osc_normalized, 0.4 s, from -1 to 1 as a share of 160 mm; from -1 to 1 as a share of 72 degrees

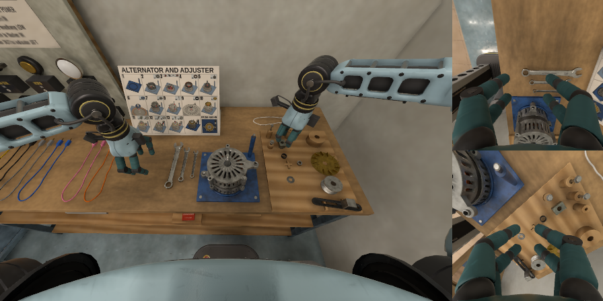R 472 -206 166, 0 1 -100, 76 -65 0, 21, tips 19 -19 131, 19 19 131, -19 19 131, -19 -19 131. L 380 259 164, 1 0 -100, 100 0 1, 55, tips 19 35 132, 19 -36 131, -19 -35 131, -19 35 131. Base. Head 0 54. Camera 127 1 577, 58 0 -82, 0 -100 0

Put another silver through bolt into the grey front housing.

[0.156, -0.008, -0.045, -0.022, 0.019, -0.054, 0.63, 0.000, 0.000, 0.000, 0.000, 0.000, 0.000, 0.000, 0.000, 0.000, 0.000, 0.000, 0.000, 0.000, 0.000, 0.000, 0.000, 0.000, 0.000, 0.02, 0.000, 0.000, 0.000, 0.000, 0.000, 0.000, 0.000, 0.000, 0.000, 0.000, 0.000, 0.000, 0.000, 0.000, 0.000, 0.000, 0.000]
